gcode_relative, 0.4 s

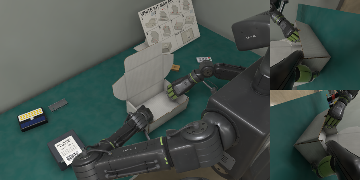R 420 -150 21, 45 -3 -89, 8 100 0, 5, tips 14 39 122, 21 58 124, 4 60 124, -13 60 121, -27 61 109. L 417 98 23, 57 4 -82, 1 100 6, 7, tips 15 -44 125, 21 -65 124, 4 -68 125, -13 -64 121, -27 -70 109. Base. Camera -129 599 989, 53 -46 -71, -66 -75 0

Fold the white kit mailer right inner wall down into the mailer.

T1 G91 G1 X-2.3 Y0.4 Z-7.3 A-0.5 B-8.7 C-0.1 S0.0
T1 M100 (thumb) 0.7 -1.1 0.9
T1 M100 (index) 0.3 1.3 0.8
T1 M100 (middle) -0.6 0.2 1.0
T1 M100 (ring) -0.6 1.9 0.9
T2 G91 G1 X-0.1 Y0.4 Z0.0 A0.0 B0.0 C0.0 S0.0
